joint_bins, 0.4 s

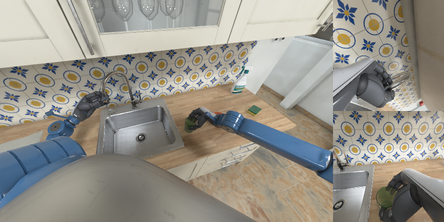R joints 66 34 -88 112 -136 43 -99, 627 119 984, -20 53 -82, 94 34 -1, 62, tips 21 25 176, 30 110 178, 6 107 178, -18 102 173, -39 104 155. L joints -34 19 55 114 130 -42 16, 435 628 1153, 69 -69 22, -70 -71 -1, 17, tips 21 -49 176, 30 -88 178, 5 -87 178, -18 -83 173, -40 -85 155. Torso joints 477. Camera 127 40 1592, 62 32 -72, 47 -88 0

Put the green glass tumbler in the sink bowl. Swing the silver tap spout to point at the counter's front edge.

142 120 131 133 145 138 126 89 128 128 128 128 128 128 128 128 128 128 128 128 128 128 128 117 112 116 157 113 165 130 4 128 128 128 128 128 128 128 128 128 128 128 128 128 128 128 127
